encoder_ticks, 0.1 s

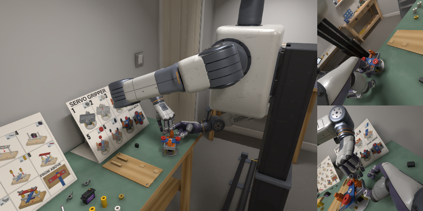R joints -32 27 -28 112 14 6 72, 326 -45 52, 29 92 -26, 95 -30 1, 36, tips 17 23 124, 23 74 125, 6 74 124, -10 42 58, -22 41 52. L joints 69 5 -98 80 102 -98 -124, 374 -13 77, -1 0 -100, 93 -36 0, 12, tips 15 -33 124, 24 -61 125, 6 -60 125, -10 -40 63, -21 -40 57. Torso joints 826. Base. Camera -71 757 596, 48 -78 -39, -86 -52 -1
1688,2350,1734,3325,2206,2117,2871,36,17,23,124,23,74,125,6,74,124,-10,42,58,-22,41,52,2832,2107,930,2956,3205,936,633,12,15,-33,124,24,-61,125,6,-60,125,-10,-40,63,-21,-40,57,826,0,0,2048

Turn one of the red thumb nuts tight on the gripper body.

1689,2349,1735,3326,2206,2114,2871,45,15,17,124,24,76,125,6,77,126,-10,41,63,-21,39,57,2840,2084,913,2958,3178,904,564,30,15,-25,124,24,-67,125,6,-73,126,-10,-40,64,-21,-40,59,826,0,0,2048
